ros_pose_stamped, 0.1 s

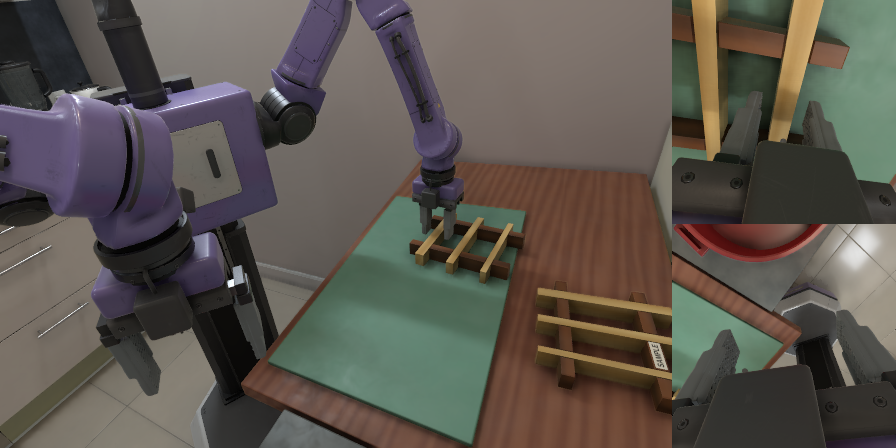R 537 -54 236, 0 0 -100, -21 -98 0, 94. L 294 460 46, 0 0 -100, -91 -42 0, 41. Base. Camera 835 -24 520, -78 35 -52, 48 87 -14
right_pose: {position: {x: 0.5367, y: -0.0540, z: 0.2362}, orientation: {x: -0.995, y: 0.103, z: 0.001, w: 0.002}}
right_gripper: {position: 0.0940}
left_pose: {position: {x: 0.2944, y: 0.4600, z: 0.0462}, orientation: {x: 0.842, y: -0.539, z: 0.000, w: 0.002}}
left_gripper: {position: 0.0411}
base: {forward: 0.0000, left: 0.0000, turn_left: 0.000}

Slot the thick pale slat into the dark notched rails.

right_pose: {position: {x: 0.5358, y: -0.0547, z: 0.2367}, orientation: {x: -0.995, y: 0.103, z: 0.001, w: 0.003}}
left_pose: {position: {x: 0.2963, y: 0.4730, z: 0.1030}, orientation: {x: 0.842, y: -0.539, z: 0.000, w: 0.002}}
base: {forward: 0.0001, left: 0.0000, turn_left: 0.000}
